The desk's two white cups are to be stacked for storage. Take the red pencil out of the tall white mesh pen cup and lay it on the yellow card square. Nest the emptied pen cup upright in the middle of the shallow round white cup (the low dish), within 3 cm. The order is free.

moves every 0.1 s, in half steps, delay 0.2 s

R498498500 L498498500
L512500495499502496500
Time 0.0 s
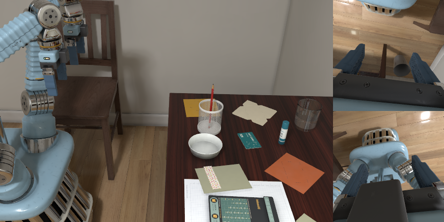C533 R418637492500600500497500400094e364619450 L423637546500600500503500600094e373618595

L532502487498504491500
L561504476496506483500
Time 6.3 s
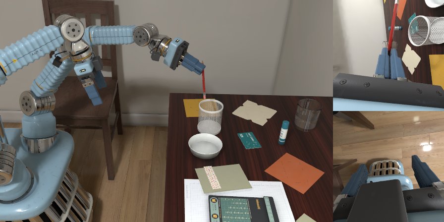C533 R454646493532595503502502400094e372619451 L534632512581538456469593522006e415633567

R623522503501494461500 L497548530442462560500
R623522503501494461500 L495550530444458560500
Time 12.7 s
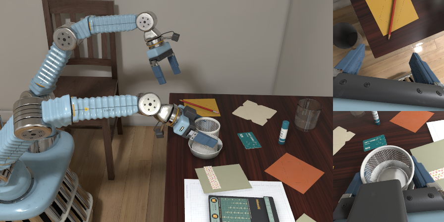C533 R540666469587550504504500400082e412637448 L508660552539588474445499416093e408627577

R498496501500500500512
hold
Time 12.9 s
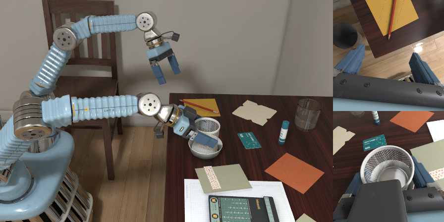C533 R540666469587550504504500400082e412637448 L508660552539588474445499416093e408627577

hold
hold
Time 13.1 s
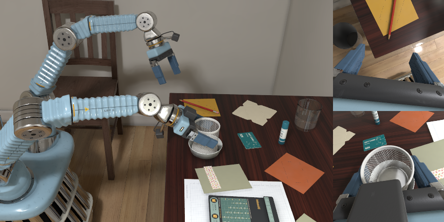C533 R540666469587550504504500400094e412637448 L508660552539588474445499416093e408627577

R490494500
R473486500
R449470498
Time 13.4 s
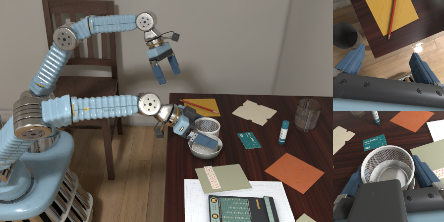C533 R540666469587550504504500400094e411637448 L508660552539588474445499416093e408627577

R420456499
R402448499
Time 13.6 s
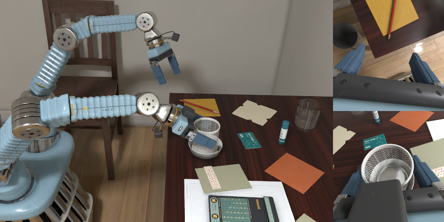C533 R537665469587550504504500400094e407634447 L508660552539588474445499416093e408627577

R393444499
R406450498 L498498500
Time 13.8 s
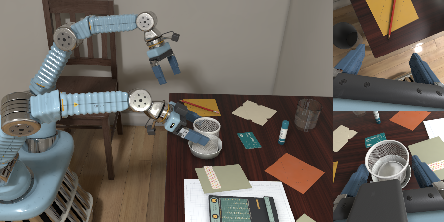C533 R529660468587550503504500400094e397629446 L508660552539588474445499416093e408627577

R426460498
R455476499
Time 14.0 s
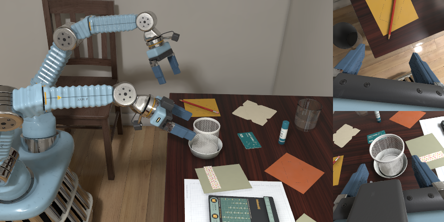C533 R521656468587549503504500400094e392626445 L508660552539588474445499416093e408627577

R477486501
hold
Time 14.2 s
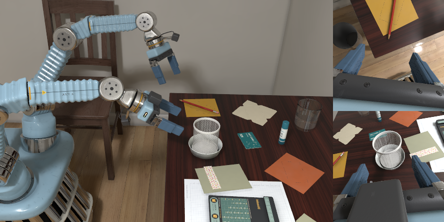C533 R512652468587549503504500400094e383623445 L508660552539588474445499416093e408627577

hold
hold
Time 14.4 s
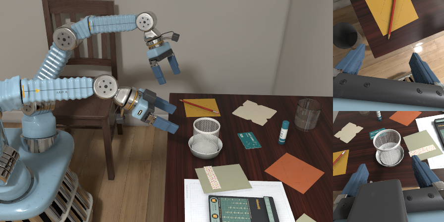C533 R510651468587550504504500400094e382623445 L508660552539588474445499416093e408627577

hold
hold
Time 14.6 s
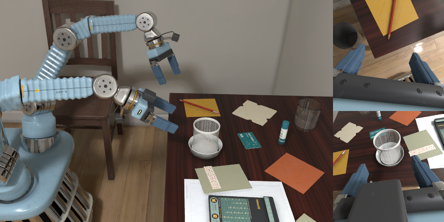C533 R510651468587550503504500400094e382623445 L508661552539588474445499416093e408627577

hold
hold
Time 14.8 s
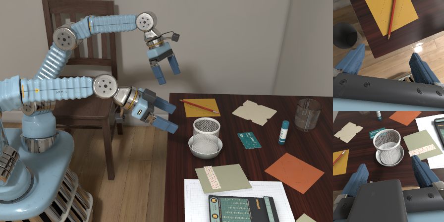C533 R510651468587550503504500400094e382623445 L508660552539588474445499416093e408627577

hold
hold
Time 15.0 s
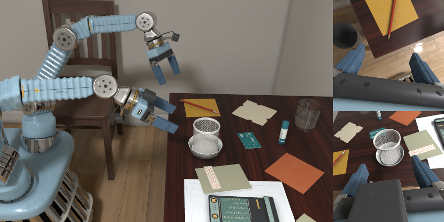C533 R510651468587550504504500400094e382623445 L508660552539588474445499416093e408627577

hold
hold
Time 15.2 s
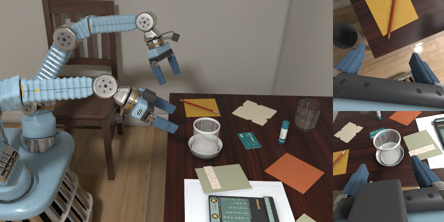C533 R510651468587550504504500400094e382623445 L508660552539588474445499416093e408627577

done
